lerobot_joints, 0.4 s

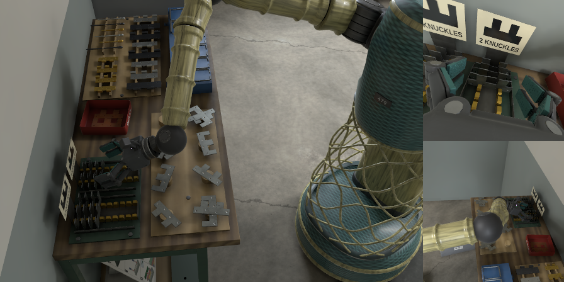R joints 112 36 44 92 -145 -65 -63, 987 -359 55, 77 -48 -43, -54 -84 -3, 106. Torso joints 559. Camera 1198 470 1038, -40 -54 -74, -80 60 -1
{"j1.pos": 112.1, "j2.pos": 36.0, "j3.pos": 43.9, "j4.pos": 92.1, "j5.pos": -144.9, "j6.pos": -65.2, "j7.pos": -63.0, "grip.pos": 95, "t1.pos": 559.1}

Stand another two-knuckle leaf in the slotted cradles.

{"j1.pos": 112.3, "j2.pos": 35.9, "j3.pos": 54.2, "j4.pos": 94.6, "j5.pos": -123.8, "j6.pos": -74.0, "j7.pos": -51.1, "grip.pos": 95, "t1.pos": 559.5}
